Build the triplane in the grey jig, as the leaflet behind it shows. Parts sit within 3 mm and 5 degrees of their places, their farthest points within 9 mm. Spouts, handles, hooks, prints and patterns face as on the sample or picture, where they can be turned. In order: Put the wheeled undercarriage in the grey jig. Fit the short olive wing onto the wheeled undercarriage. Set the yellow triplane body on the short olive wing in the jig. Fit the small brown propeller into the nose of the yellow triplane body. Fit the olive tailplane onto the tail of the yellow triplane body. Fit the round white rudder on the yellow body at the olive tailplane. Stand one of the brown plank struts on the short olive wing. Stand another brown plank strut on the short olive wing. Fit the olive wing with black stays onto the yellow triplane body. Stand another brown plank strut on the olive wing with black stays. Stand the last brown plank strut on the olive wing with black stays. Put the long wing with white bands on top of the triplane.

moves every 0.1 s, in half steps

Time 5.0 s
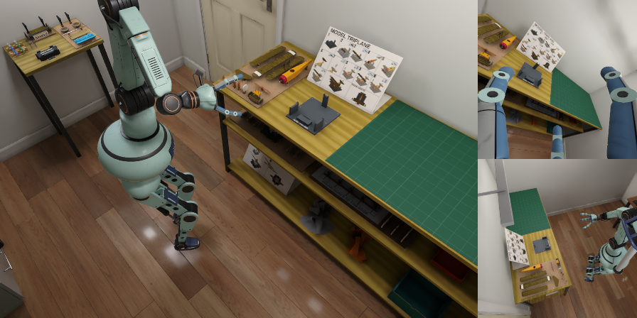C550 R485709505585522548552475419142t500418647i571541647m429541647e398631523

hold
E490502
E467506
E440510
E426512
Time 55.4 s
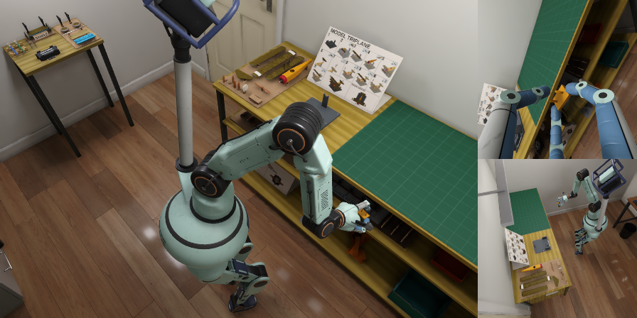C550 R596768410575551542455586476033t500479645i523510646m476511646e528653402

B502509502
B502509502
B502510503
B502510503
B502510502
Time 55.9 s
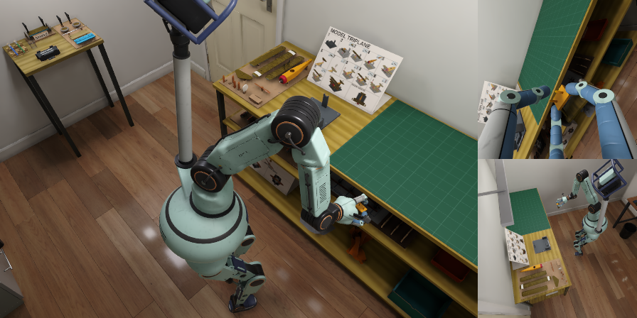C550 R596767417574551543455586475033t500479645i523510646m476511646e528653407

B501510502
B501509502
B501508502
B502507502
B502506502
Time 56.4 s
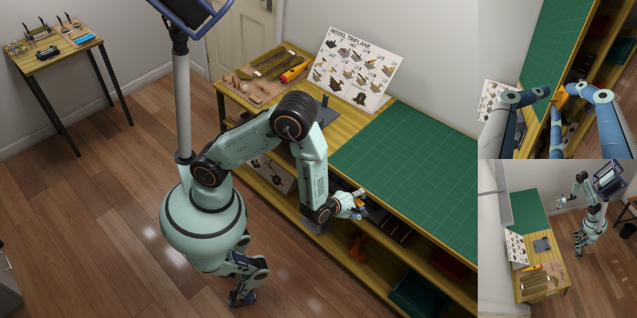C550 R595767422574551544455586475033t500479645i523510646m476511646e527653412

B501505501
B500504501
hold
hold
B500501500
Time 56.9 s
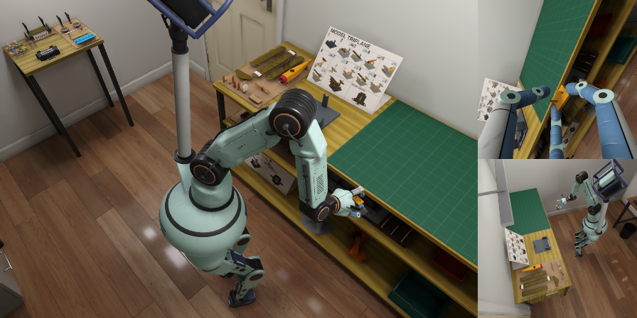C550 R595768424574551544455586475033t500479645i523510646m476511646e527653414

B501503501
B501505501
B501506501
B501508502
B502509502
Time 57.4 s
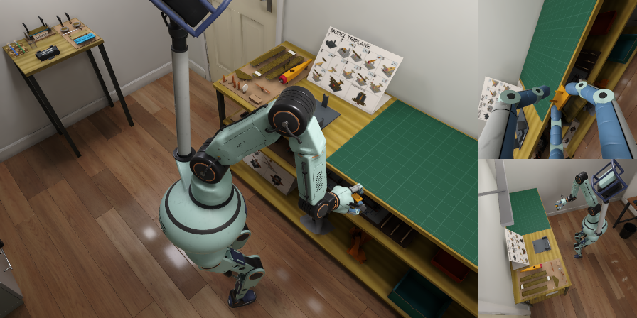C550 R594768427573551544455586475033t500479645i523510646m476511646e527653417

B502509502
B502509502
B502510503
B501510503
B501510503
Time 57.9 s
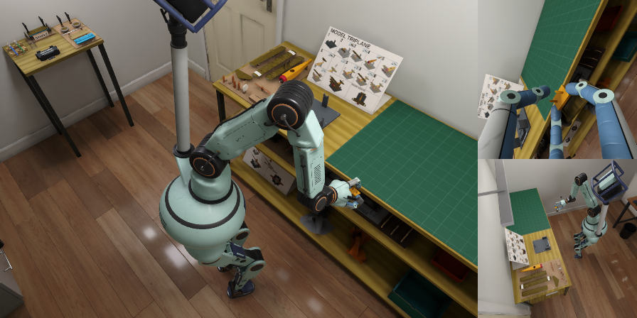C550 R594768434573551545455586474033t500479645i523510646m476511646e526653423

B502509502
B502508502
B501507502
B501506502
B501505501
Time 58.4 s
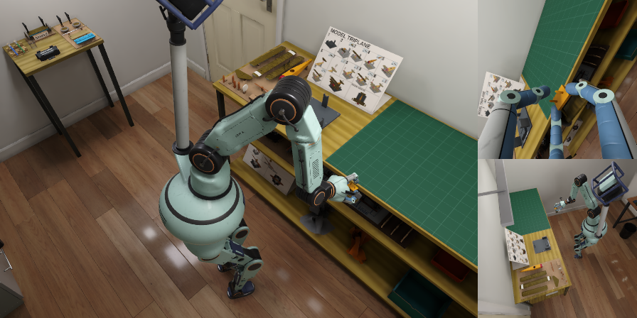C550 R593767439573551545456586474033t500479645i523510646m476511646e525653428

B501504500
hold
hold
B500501501
B500503501
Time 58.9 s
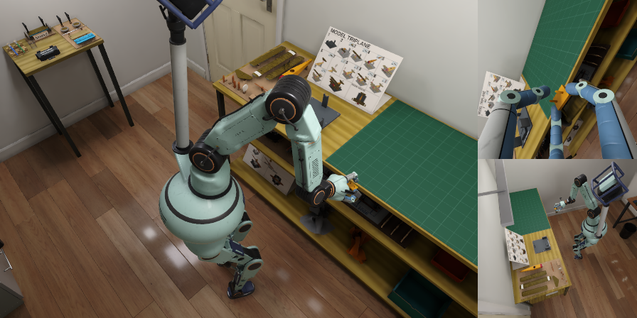C550 R593768440573551546456586474033t500479645i523510646m476511646e525653429

B501505501
B501507502
B501508502
B501508502
B502509502
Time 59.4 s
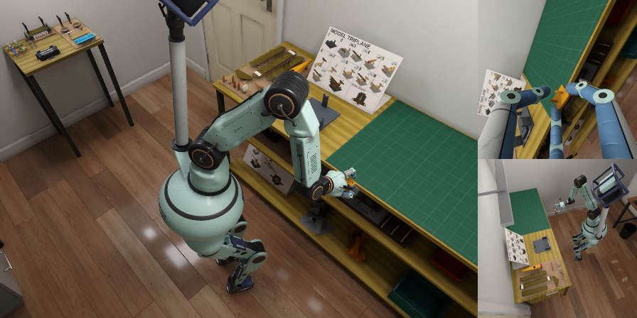C550 R592767445572551546456586474033t500479645i523510646m476511646e524653433

B502510503
B502510503
B502510502
B502510502
B501509502
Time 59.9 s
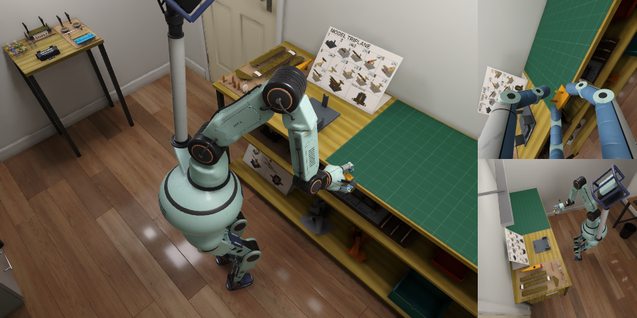C550 R591768451572551547456586473033t500479645i523510646m476511646e524653439

B501508502
B501507502
B501506502
B501505501
hold
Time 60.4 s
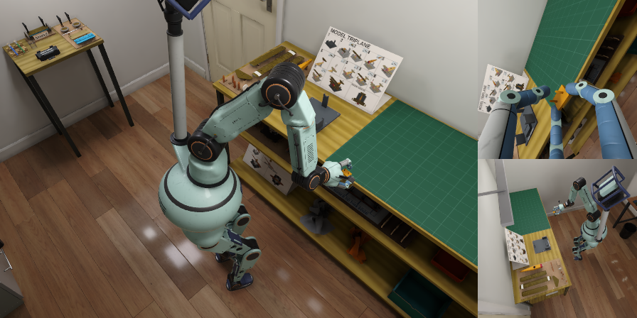C550 R590767455572551547456586473033t500479645i523510646m476511646e523653443

hold
B500501501
B501502501
B501504501
B501505501
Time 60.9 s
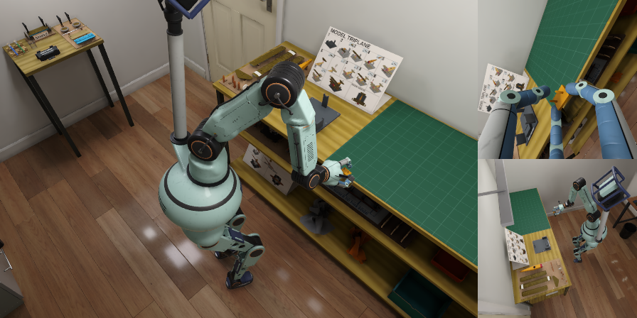C550 R590768456572551547456586473033t500479645i523510646m476511646e523653444

B501506502
B501508502
B501509502
B502509502
B502510502
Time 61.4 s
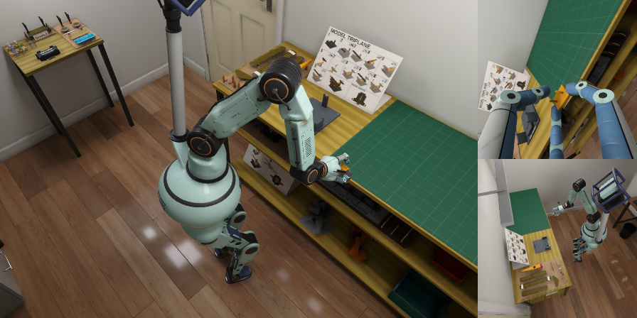C550 R589767462571551548457586472033t500479645i523510646m476511646e522653448

B502510502
B502510503
B502510503
B501509502
B501508502
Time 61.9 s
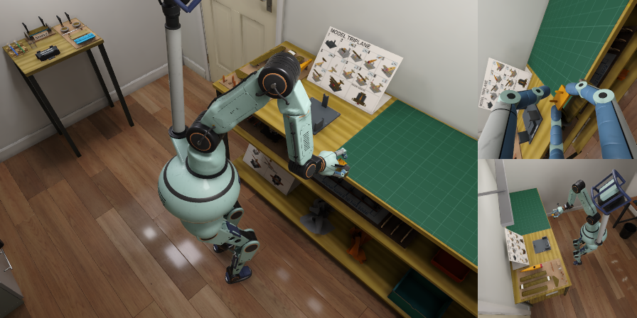C550 R588768469571551548457586472033t500479645i523510646m476511646e521653454

B501507502
B501506502
B501504501
B501503500
hold
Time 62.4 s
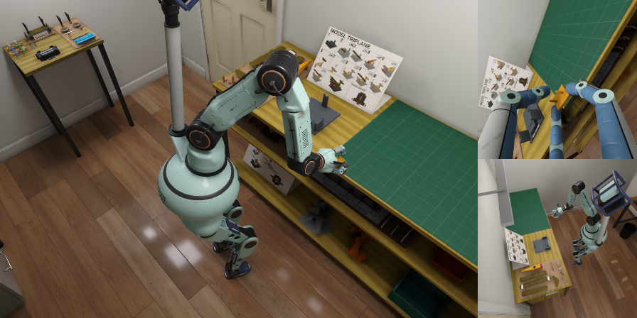C550 R588768471571551549457586472033t500479645i523510646m476511646e521653457

hold
B500502501
B500504501
B501505502
B501507502
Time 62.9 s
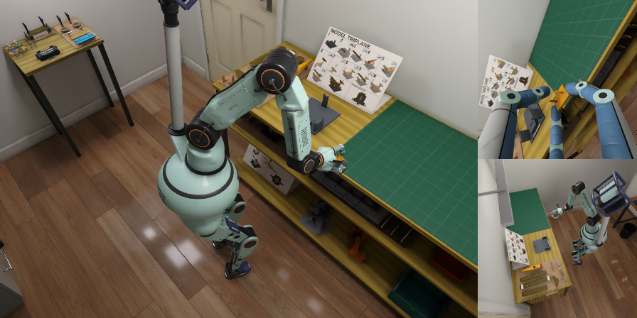C550 R587767474570551549457586472033t500479645i523510646m476511646e520653459

B502508502
B502509502
B502509502
B501510502
B501510502
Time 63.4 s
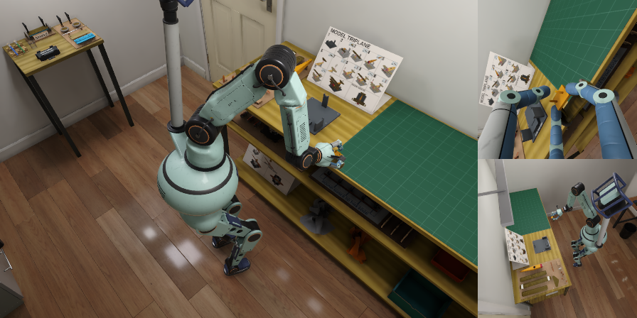C550 R586768479570551550457586471033t500479645i523510646m476511646e519653464

B502510503
B502509503
B502509502
B501508502
B501507502
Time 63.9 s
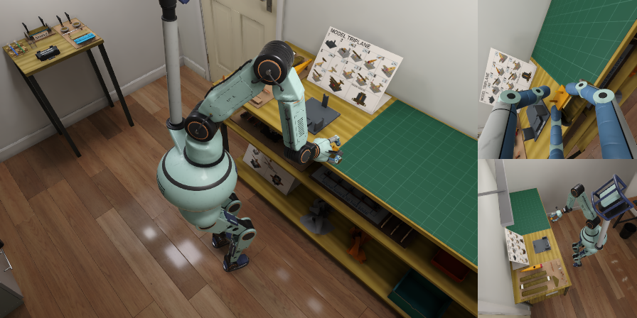C550 R585768485569551550458586471033t500479645i523510646m476511646e518653469

B501506502
B501504501
B500502500
hold
B500501500
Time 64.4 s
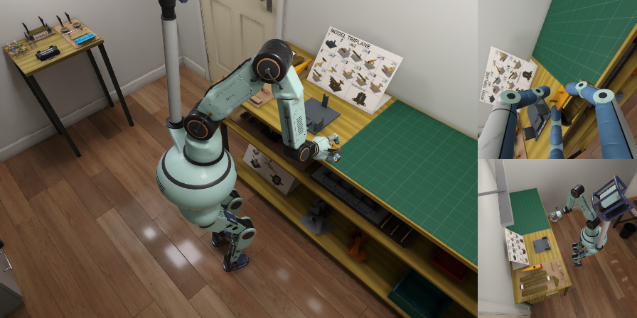C550 R584767487569551550458586471033t500479645i523510646m476511646e518653471

B501503501
B501504501
B501506501
B501507502
B501508502
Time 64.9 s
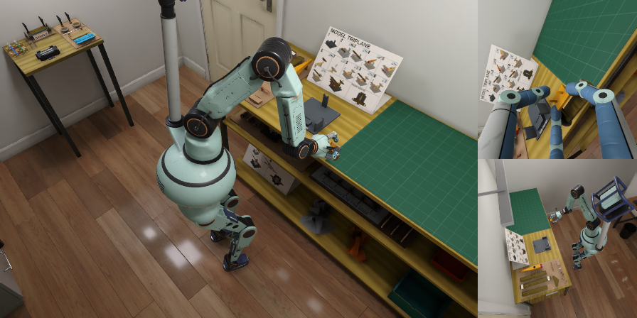C550 R584768491569551551458586471033t500479645i523510646m476511646e517653474

B502509502
B502509502
B502510503
B502510503
B502510503
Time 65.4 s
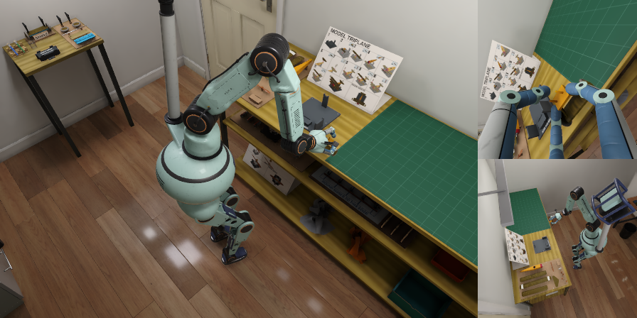C550 R582767497569551551458586470033t500479645i523510646m476511646e516653480

B501509502
B501509502
B501508502
B501507502
B501505501
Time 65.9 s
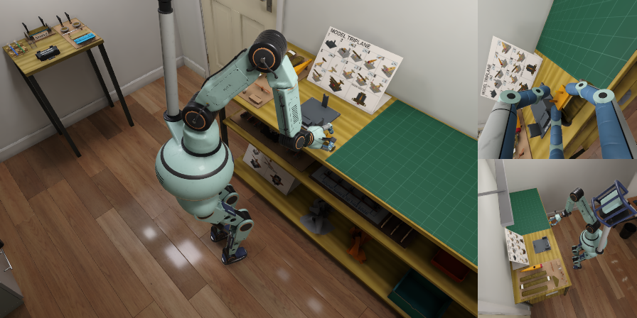C550 R581767502568551552458586470033t500479645i523510646m476511646e515653485

B501504501
hold
hold
B500501500
B501503500
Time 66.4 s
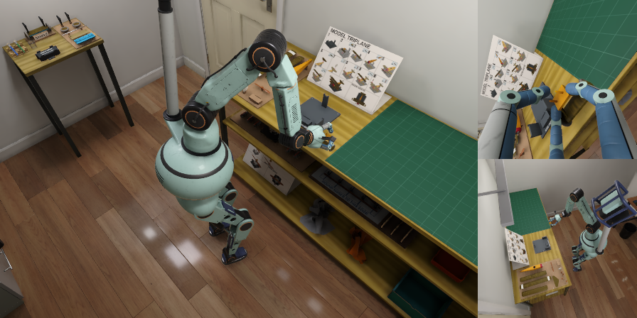C550 R581768503568551552458586470033t500479645i523510646m476511646e514653486

B501504501
B501505502
B501507502
B501508502
B502509502
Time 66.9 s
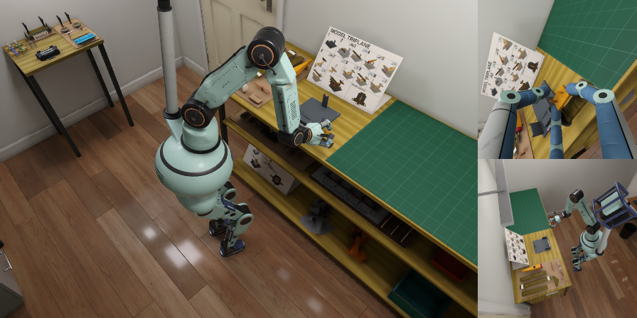C550 R580767507568551552458586470033t500479645i523510646m476511646e514653489

B502510502
B502512503
B502513503
B502514503
B503514504
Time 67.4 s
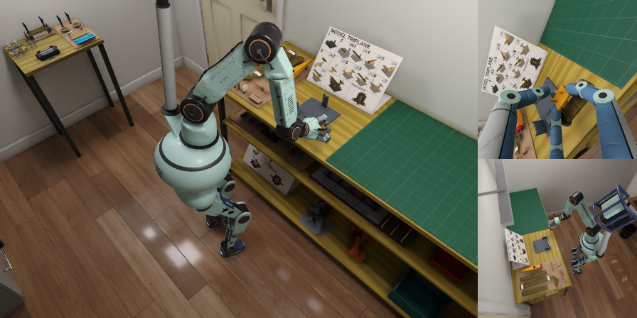C550 R578768514567551553459586469033t500479645i523510646m476511646e512653496

B503515504
B503516504
B503516504
B503517504
B503517504
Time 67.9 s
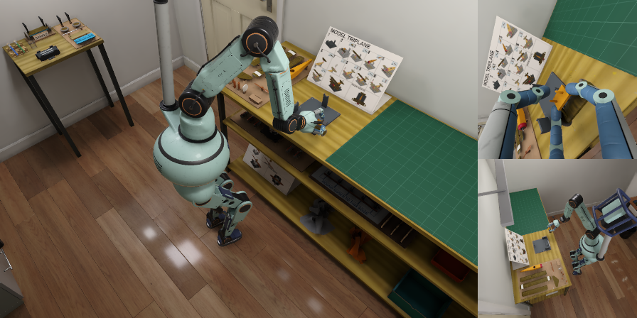C550 R575768526566551554459586469033t500479645i523510646m476511646e510653505

B503517504
B503517505
B502517504
B502517504
B503516504
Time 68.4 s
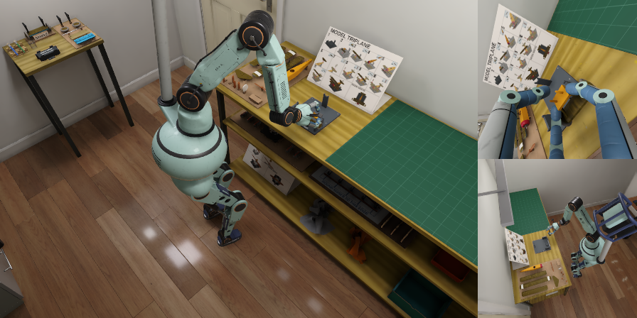C550 R572767537566551555460586468033t500479645i523510646m476511646e507653515

B503515504
B503515504
B503515504
B502514503
B502512503
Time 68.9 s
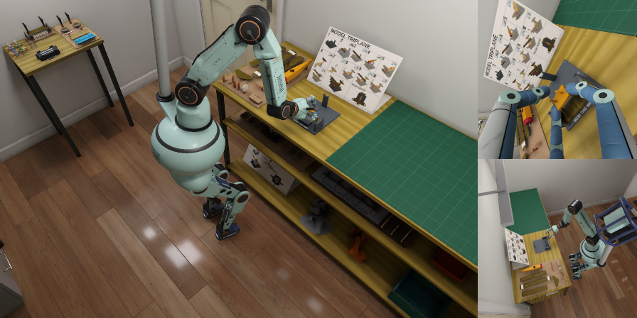C550 R569768546565551556460586467033t500479645i523510646m476511646e504653524

B502511503
B502510503
B502509502
B501508502
B501507502
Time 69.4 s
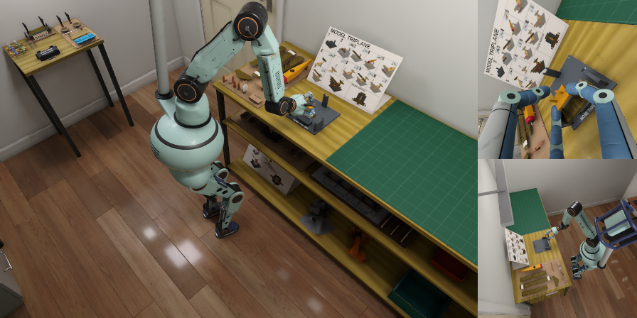C550 R567768552564551557461586467033t500479645i523510646m476511646e503653529

B501506501
B501504501
hold
hold
hold
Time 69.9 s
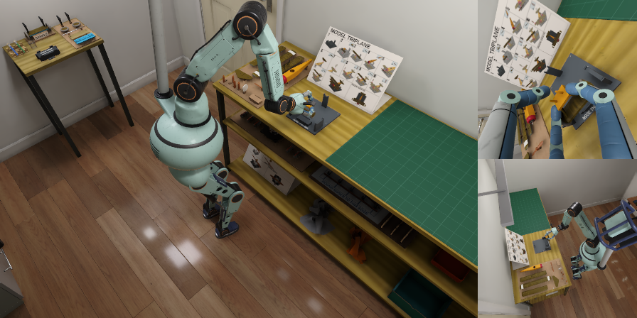C550 R567768553564551557461586467033t500479645i523510646m476511646e502653531

hold
hold
hold
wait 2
R499510506501500498500
R500522513502502496500
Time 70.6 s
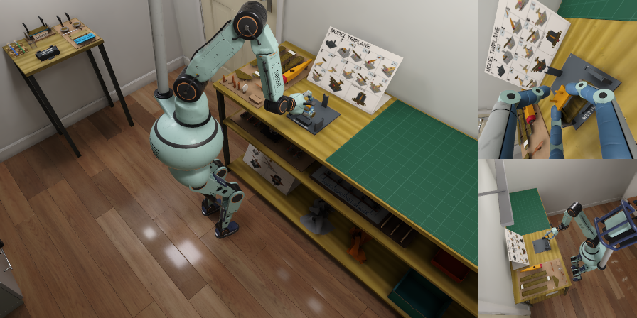C550 R567768553564551557461586467033t500479645i523510646m476511646e503654531

R502530519504502497500
R502534521505502496500
R502538521505502496500
R501538521505502496500
R500536518
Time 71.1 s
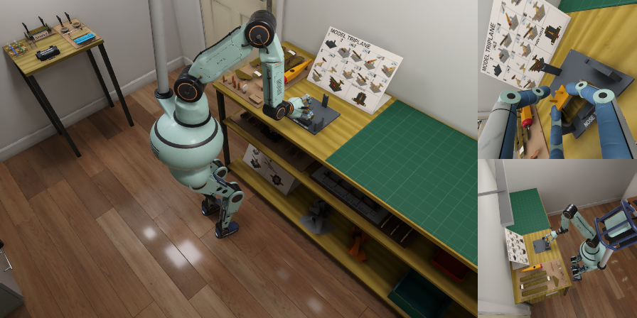C550 R567778559567546558464589471033t500479645i523510646m476511646e512663533

R501534512502500496500
R499528506
R499522502
R500512500
hold
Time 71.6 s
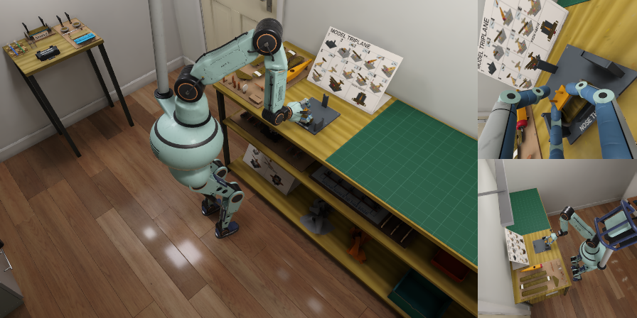C550 R567784561568545558465589472033t500479645i523510646m476511646e517670533

hold
hold
hold
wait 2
R498504499503500499500
R499506497504500497500
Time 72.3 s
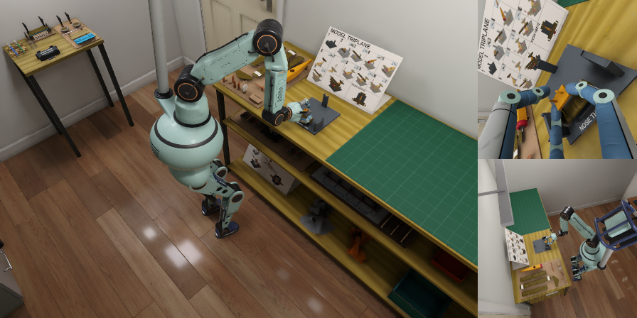C550 R567785561568544559465590473033t500479645i523510646m476511646e518671532

R499508497504500497500
R500510500
R501510503
R499512502
R500510500
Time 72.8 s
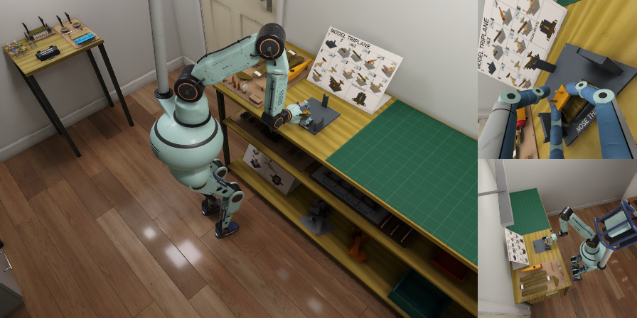C550 R567788561568543559466590474033t500479645i523510646m476511646e520674532

R501506498
hold
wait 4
Rt500499500i494499498m506499498
Rt500495501i498502500m502502500
Rt500491502i503505501m498504501
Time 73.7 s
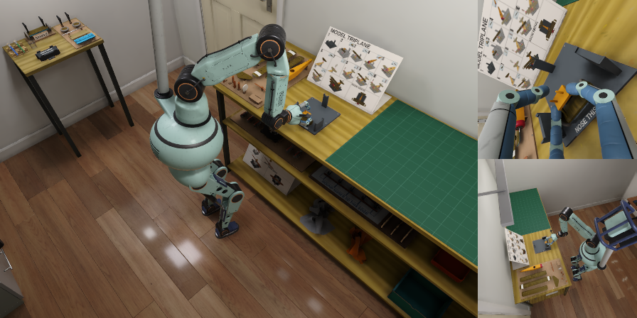C550 R567788561568543559466590474036t500475645i524511646m475512646e520675531

Rt500491502i504505501m497504501
Ri504505501m497504501
Ri503503500m498502500
Rt500499500i503503500
R500502500
Ri503503501
Rm498502500
Ri504503501
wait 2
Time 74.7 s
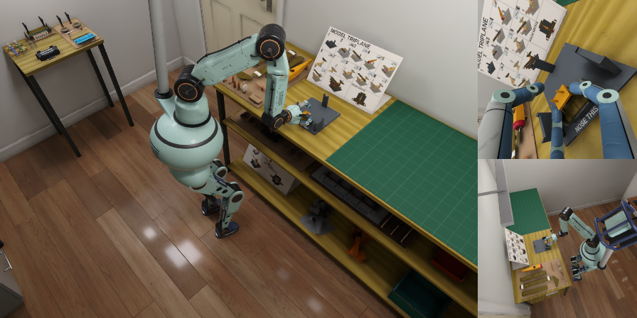C550 R567788561568543559466590474047t500468647i527515646m473515646e520675531

R500486500i504503501
R500470500t500494500i509507501m493506501
R500456504496498498500t500487500i513508500m488507501
R498452508494494495500i509505499m490505500
R498458517487488491500
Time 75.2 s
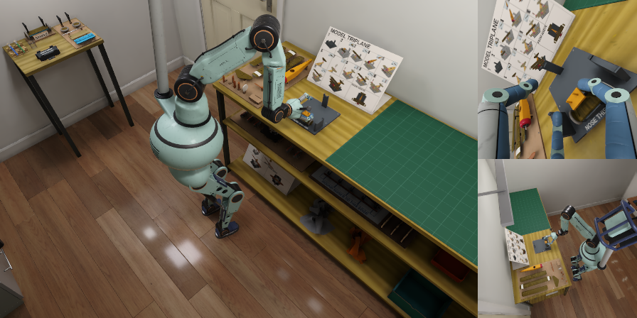C550 R567778562568543559470590469073t500456647i539523647m462522647e515667533

R496466525481484488500i501500500
R493472530479482485500t500499500
R494476533475480483500
R494480533475478483500
R494482533474478484500
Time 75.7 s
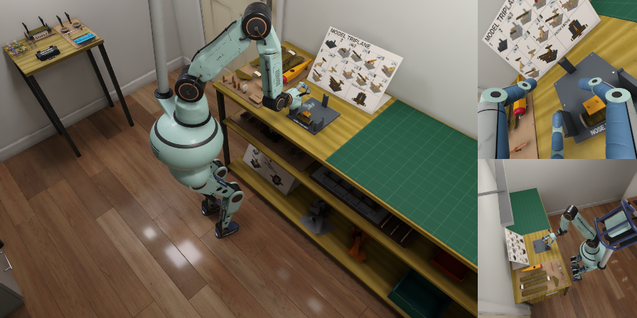C550 R565772571563547562490584446075t500455647i540523647m461523647e508658539

R493486535474478484500
R491486536475476483500
R492488534475476483500
R493490535475476483500
R493490535477476484500
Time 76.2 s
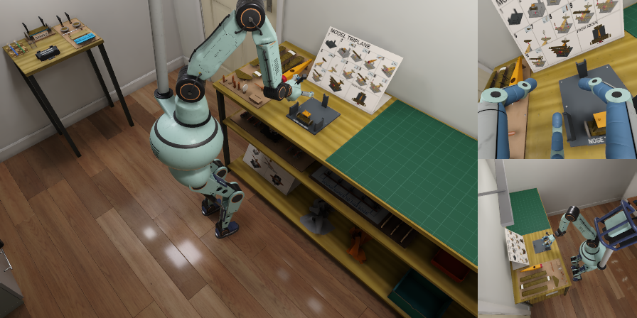C550 R563768580558552563517568429075t500455647i540523647m461523647e502653545

R492490534476476485500
R491492536476476485500
R493492535477476484500
R493494535477474484500
R492494537477474484500
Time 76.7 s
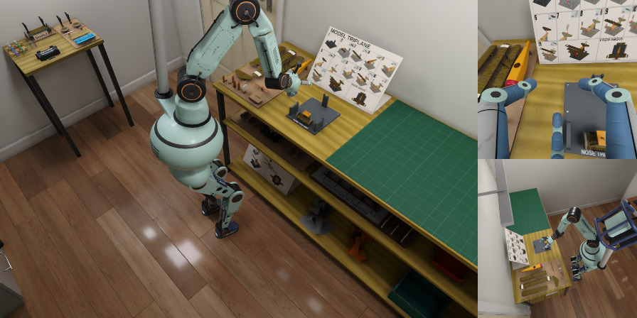C550 R561766590551558563543547423075t500455647i540523647m461523647e497649550

R491494536479474485500
R491494536479472485500
R491494536478472486500
R492494537478474486500
R492496537479474485500
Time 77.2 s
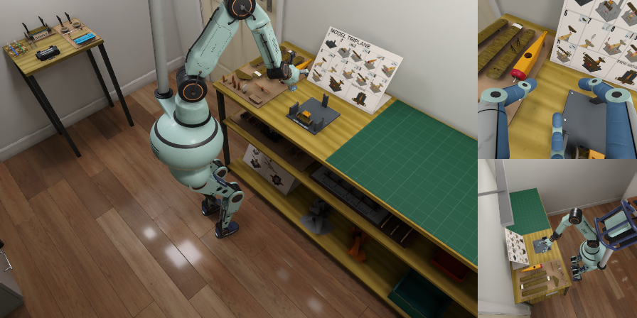C550 R558765599545564563565525428075t500455647i540523647m461523647e493647554

R491498536479472485500
R491496536479470485500
R490496537480470485500
R490498537480472485500
R492498537480472485500
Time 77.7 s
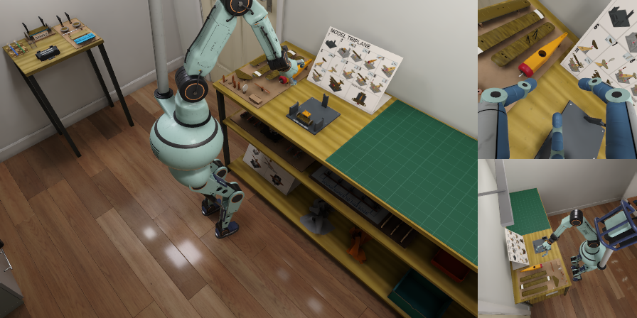C550 R555764609538570561584502445075t500455647i540523647m461523647e489646558

R492498537481470488500
R490498537481470488500
R490500537482470486500
R490500537482470486500
R490500537481468488500
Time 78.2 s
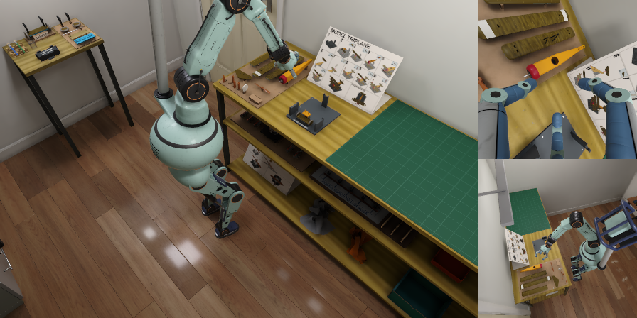C550 R552764620530577557595481475075t500455647i540523647m461523647e488646563

R490500537483470489500
R490500537484468487500
R490502537484468487500
R490502537485468490500
R490502537485468490500
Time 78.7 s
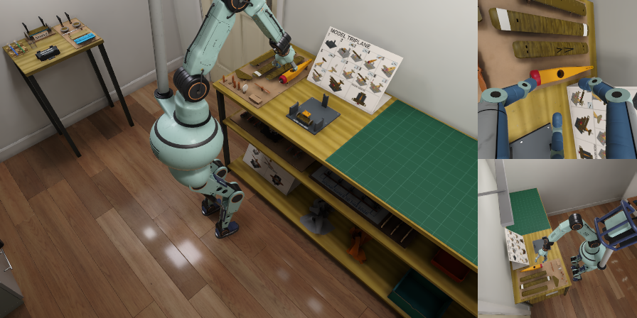C550 R549765631522582552595469508075t500455647i540523647m461523647e487647567

R489500539486468488500
R489502539486466488500
R489504539485466490500
R489504539485468490500
R489502539485466490500
